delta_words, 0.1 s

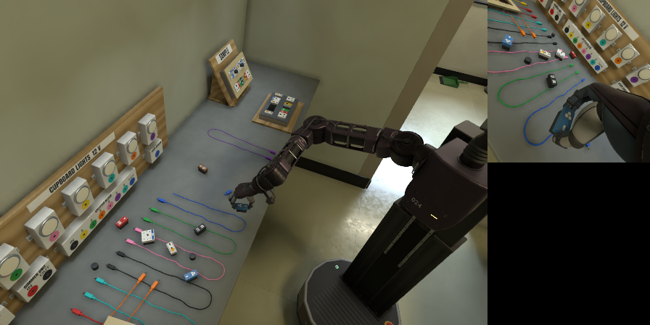R 83 910 700, 0 100 0, -100 0 8, 40, tips 12 11 104, 20 63 106, 5 63 105, -8 35 48, -18 35 43. Base. Camera 1026, 7 70 71, 99 -10 0

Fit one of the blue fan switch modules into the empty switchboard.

R up 1 near 1 close 15t501512499i499493499m500495499r500501499l500501499 B500498497
